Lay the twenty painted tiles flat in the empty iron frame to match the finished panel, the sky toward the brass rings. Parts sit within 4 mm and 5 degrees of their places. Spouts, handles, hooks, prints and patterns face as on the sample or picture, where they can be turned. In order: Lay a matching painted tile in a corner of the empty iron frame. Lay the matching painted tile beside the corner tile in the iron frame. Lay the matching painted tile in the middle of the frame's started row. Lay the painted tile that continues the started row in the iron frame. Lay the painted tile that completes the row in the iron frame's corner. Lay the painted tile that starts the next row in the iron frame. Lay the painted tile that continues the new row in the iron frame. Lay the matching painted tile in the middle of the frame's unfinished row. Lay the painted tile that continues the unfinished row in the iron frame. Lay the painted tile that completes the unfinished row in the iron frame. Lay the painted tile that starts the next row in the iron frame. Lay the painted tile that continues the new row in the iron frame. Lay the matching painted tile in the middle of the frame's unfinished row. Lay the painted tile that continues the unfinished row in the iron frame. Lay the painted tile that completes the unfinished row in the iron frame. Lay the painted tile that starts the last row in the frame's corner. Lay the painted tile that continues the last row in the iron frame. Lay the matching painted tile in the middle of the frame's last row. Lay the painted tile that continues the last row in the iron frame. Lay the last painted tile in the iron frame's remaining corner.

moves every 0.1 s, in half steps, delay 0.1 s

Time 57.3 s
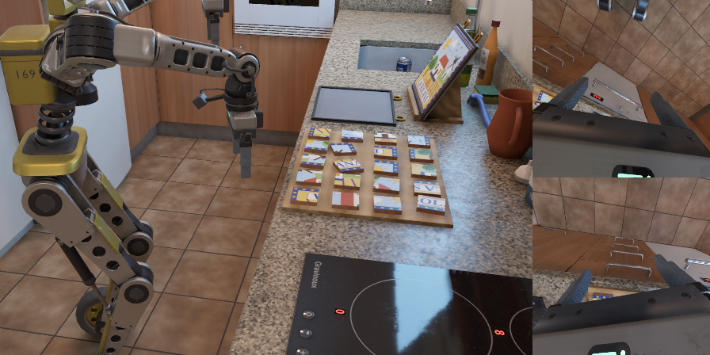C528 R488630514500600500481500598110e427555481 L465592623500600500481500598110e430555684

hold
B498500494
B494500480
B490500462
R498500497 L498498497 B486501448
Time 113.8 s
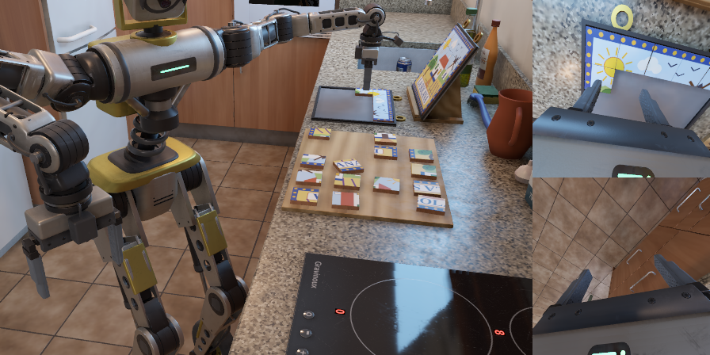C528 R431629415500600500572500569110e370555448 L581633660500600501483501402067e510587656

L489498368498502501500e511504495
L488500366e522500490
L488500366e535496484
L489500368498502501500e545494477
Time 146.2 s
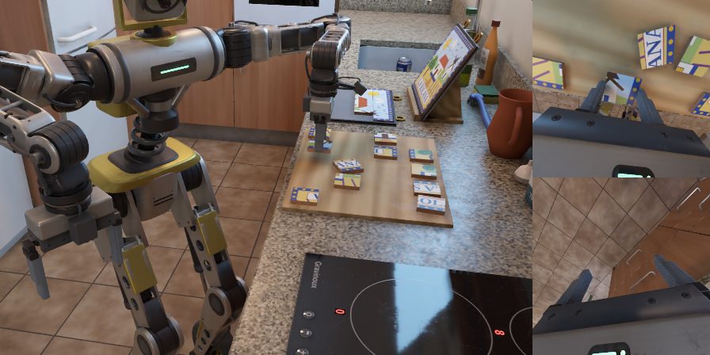C528 R431630415500600500572500569110e370555448 L536633551501600501481501402055e546582622

L556500602
L556500602504500499500
L554502603504500499500e430512561
L556504602503498498500e432514552
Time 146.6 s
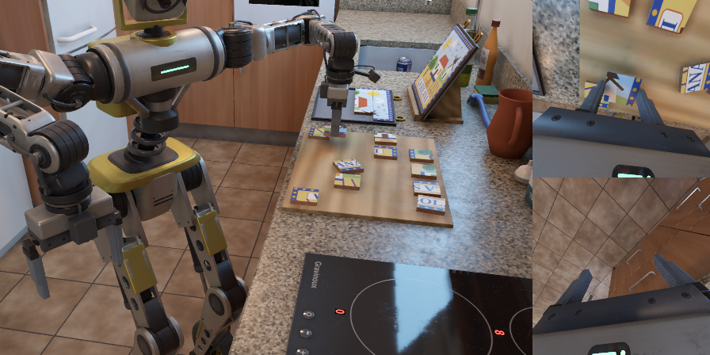C528 R431629415500600500572500569110e370555448 L548633574500600502481502402055e531584642

L556506602503498498500e439510542
L555508601e449504531
L555510601503500501500e459508522
L553510599504498499500
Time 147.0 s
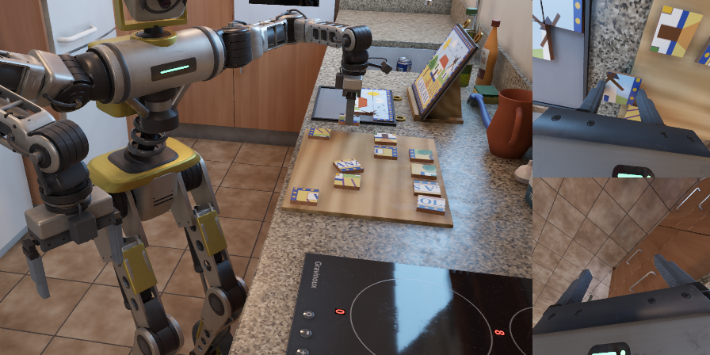C528 R431629415500600500572500569110e370555449 L560634597501600504483504402055e517586652

L546510585
L537508567
L523506542
L512504521
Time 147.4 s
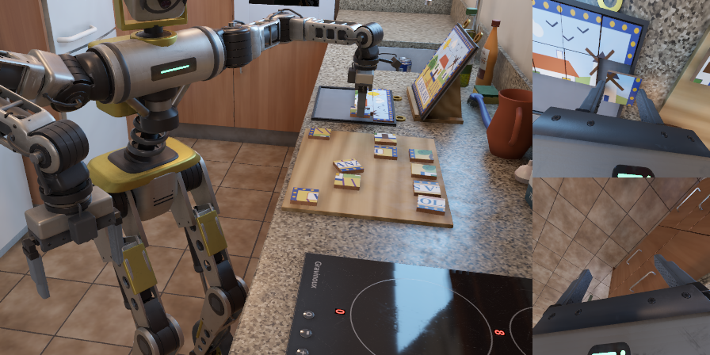C528 R431629415500600500572500569110e370555448 L570636616500600505484505402055e512586655

hold
hold
hold
hold
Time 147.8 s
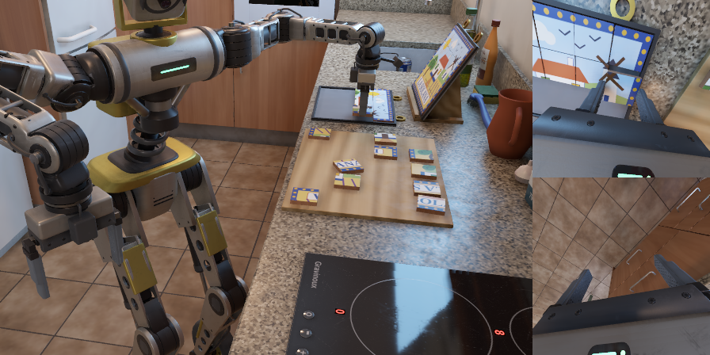C528 R431629415500600500572500569110e370555448 L572637618501600506483506402055e511586655

hold
L504502499
L507504500502500499500
L504506499
L500506500
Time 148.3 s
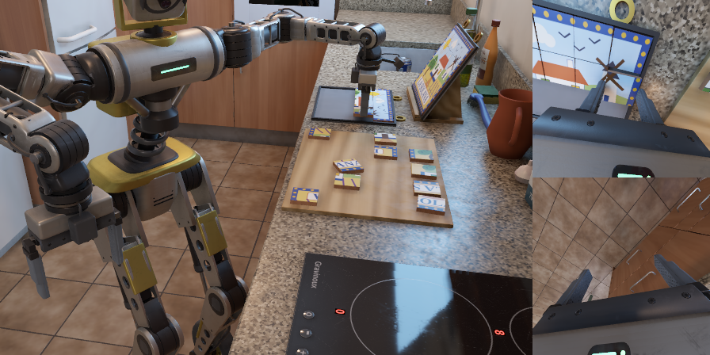C528 R431629415500600500572500569110e370555448 L573638618501600506483506402055e512586655

L500510500
L500514500
L500512500
L503508501
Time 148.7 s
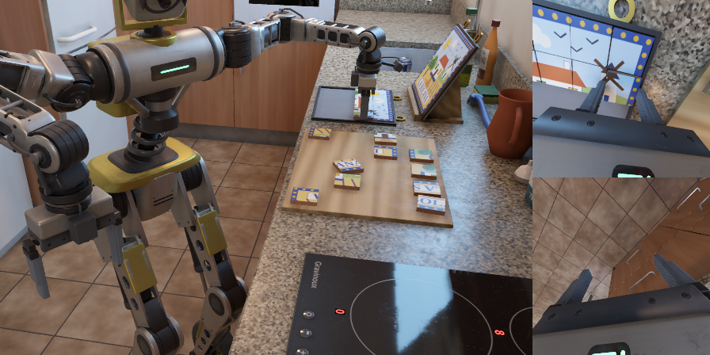C528 R431629415500600500572500569110e370555448 L573640618501600507483507402055e512586655

hold
hold
L500500500
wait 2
L500500500500500500512
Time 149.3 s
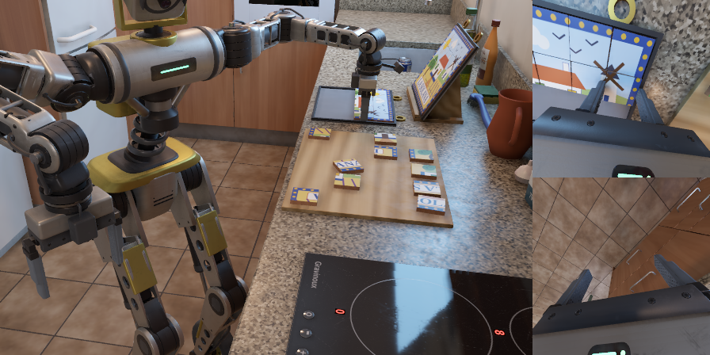C528 R431629415500600500572500569110e370555448 L573641618501600506484507402055e512586655

hold
hold
hold
L500492500
L502474499e502508499
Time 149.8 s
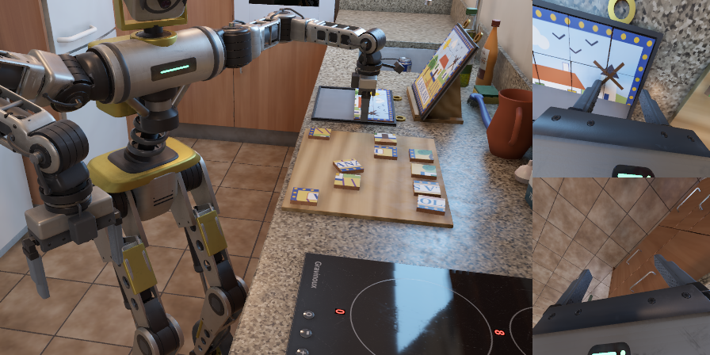C528 R431629415500600500572500569110e370555448 L573641618501600506483507402067e512586655

L506466487
L511468466
L521476438498500501500
L533484409
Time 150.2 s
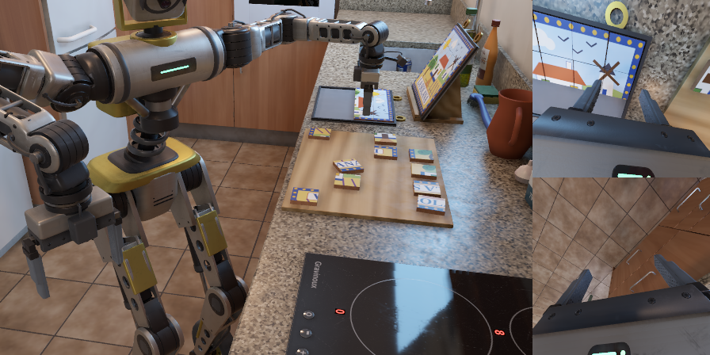C528 R431629415500600500572500569110e370555449 L574635615501600506483506402067e515586653

L540492390497500502500
L543496383496500501500
L543500383
L540506383497502499500
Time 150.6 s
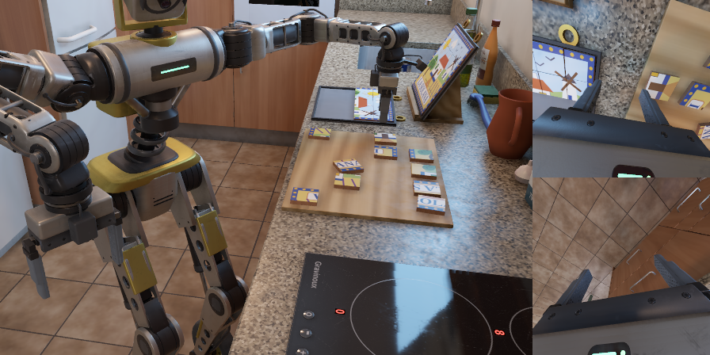C528 R431629415500600500572500569110e370555449 L582632592500600504483504401067e532584641

L542510381496502501500
Re500500500 L543512383496500501500e558490406
L538512394497500499500
L533508411496500498500
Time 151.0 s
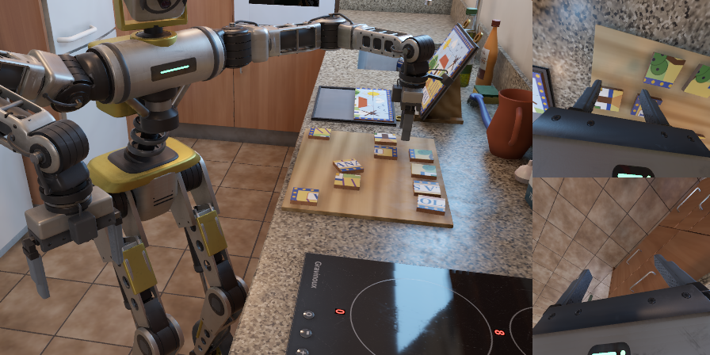C528 R431629415500600500572500569110e370555449 L591635566499600502483502401067e547583621

L523508437
L513506465
L507504486
hold
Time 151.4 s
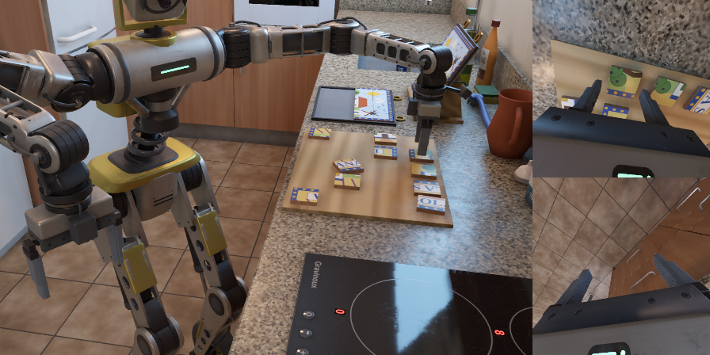C528 R431629415500600500572500569110e370555449 L597636551500600500483500401067e552582608

L500500500
hold
hold
hold
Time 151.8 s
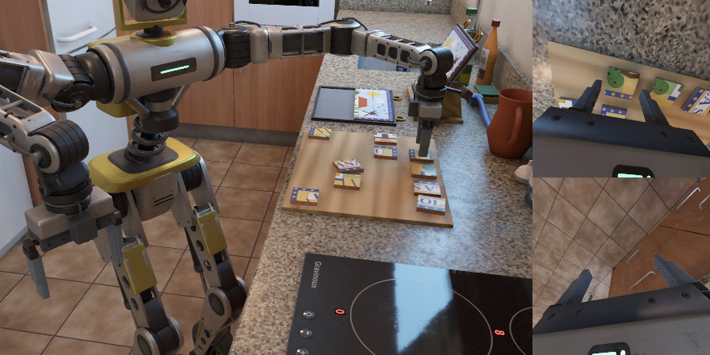C528 R431629415500600500572500569110e370555449 L597636551500600500483500401067e552582607

L503510501500502500500
L503518501
L503520501498502501500
L500514500
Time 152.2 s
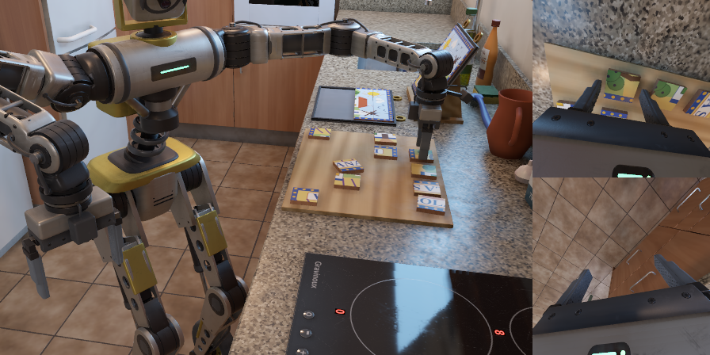C528 R431629415500600500572500569110e370555449 L597639551500600500482500402067e552583607

L500508500
hold
hold
hold
L500498500500500500481
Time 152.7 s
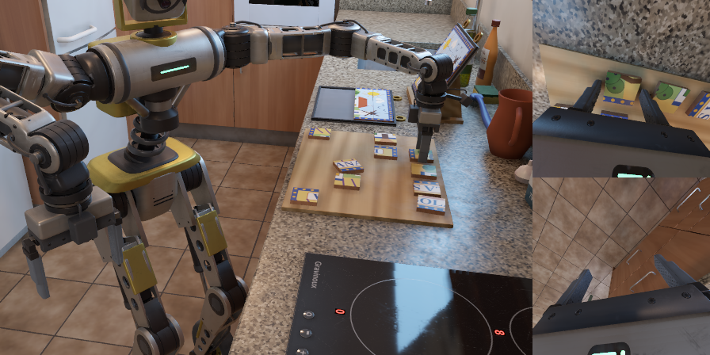C528 R431629415500600500572500569110e370555449 L597641551500600499482499402067e552584607

hold
L500500500
hold
L500492500
L500478500
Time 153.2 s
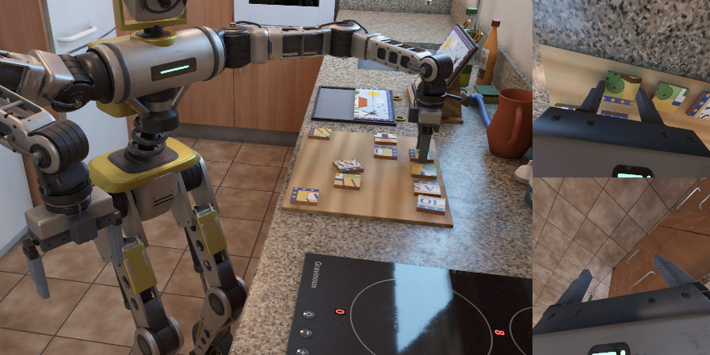C528 R431629415500600500572500569110e370555449 L597640551500600499482499402055e552584607

L499470506500502500500
L496472515502506499500
L490480543502514499500
L481486577502526499500
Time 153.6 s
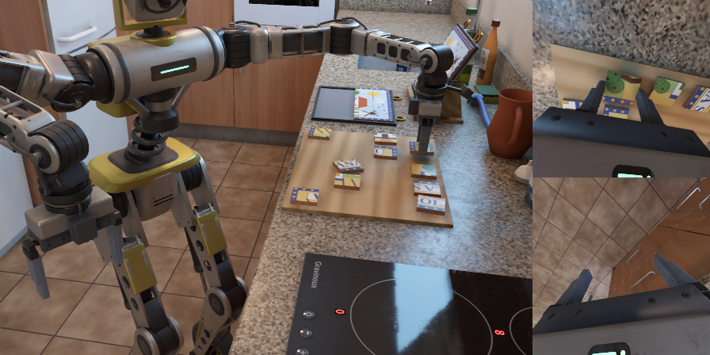C528 R431629415500600500572500569110e370555449 L597635552500600500479500402055e552582609

L474490606501536502500
L471494622501544502500
L468498629503546501500
L466500630503546498500
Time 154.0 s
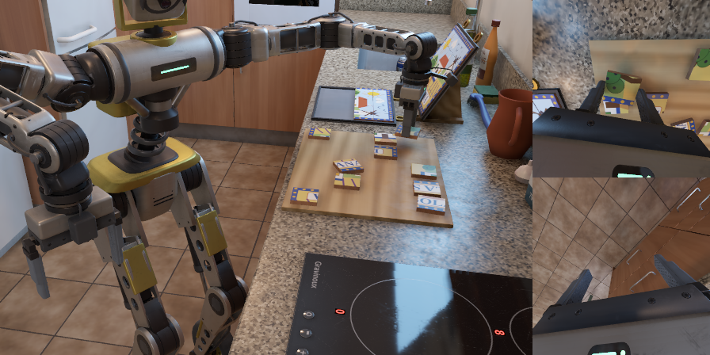C528 R431629415500600500572500569110e370555449 L592633574501600501455501411055e544583627

L468500629503546498500
L468500629503546501500e422512571
L470500628503546501500e418514561
L470500628502546499500e420512553
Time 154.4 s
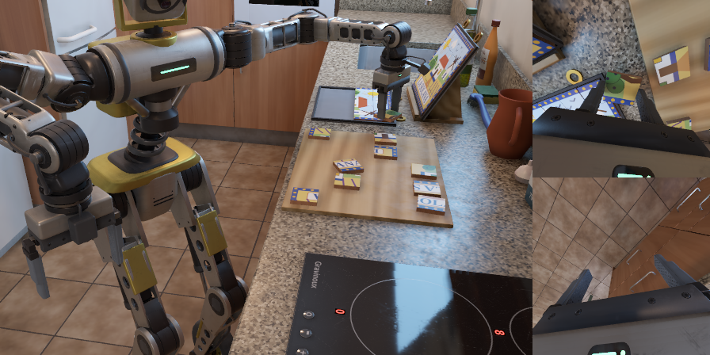C528 R431630415500600500572500569110e370556449 L585633603502600502427503432055e527585646

L468502629502546499500e415514546
L469502631503546498500
L470504628501546497500
L470506628501546497500e433504522
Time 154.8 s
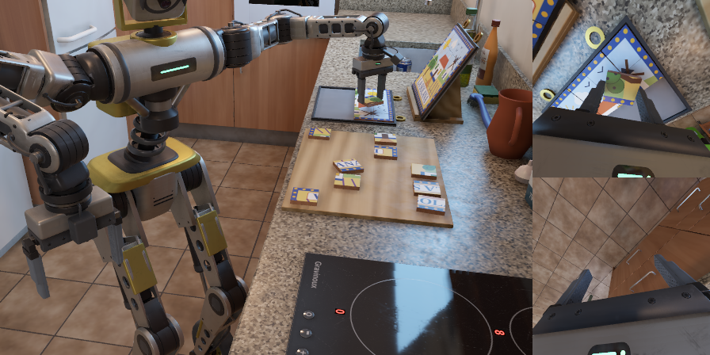C528 R431629415500600500572500569110e370555448 L578633632505600502408505461055e509587656

L470508628503546498500e443506516
L470510628503546498500e452506510
L472510617501544497500e468504507
L476512598501538497500e479500504
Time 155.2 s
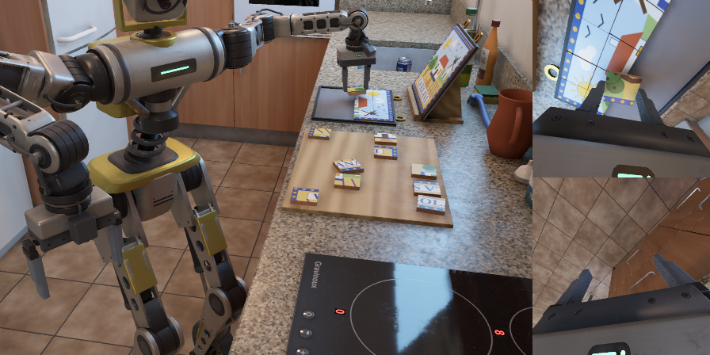C528 R431629415500600500572500569110e370555449 L571635660507600501400507495055e496589660

L483510569502526499500e487500502
L491504537502514499500
L498502516500506500500
hold
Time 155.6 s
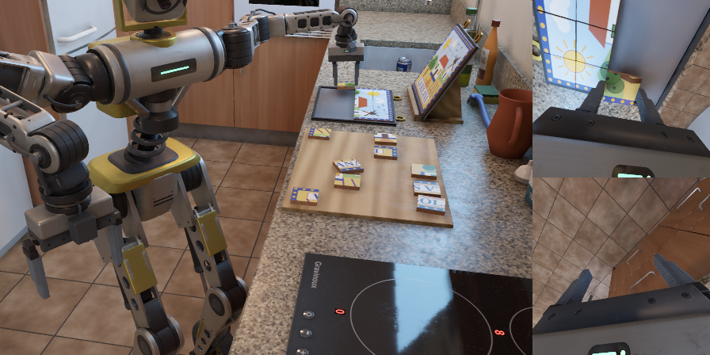C528 R431629415500600500572500569110e370556449 L567637676508600499402508515055e493589661

L500500500
hold
hold
hold
L502504499501502502500
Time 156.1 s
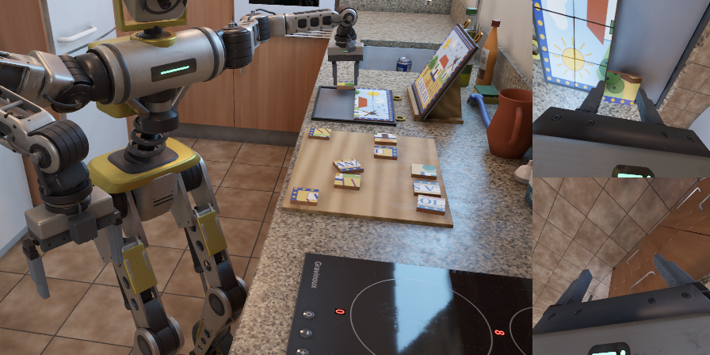C528 R431629415500600500572500569110e370556449 L567637677508600499402508516055e493589661

L503510498
L502514499501500502500
L500516500
L503512501
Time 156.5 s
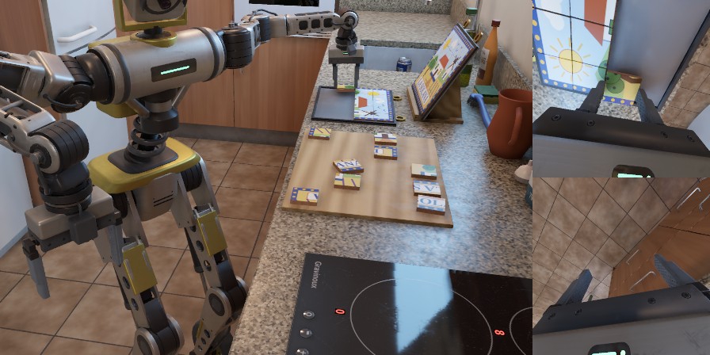C528 R431629415500600500572500569110e370556449 L567640677507600499402507517055e493589661

L504508499
hold
hold
hold
L500500500500502500512
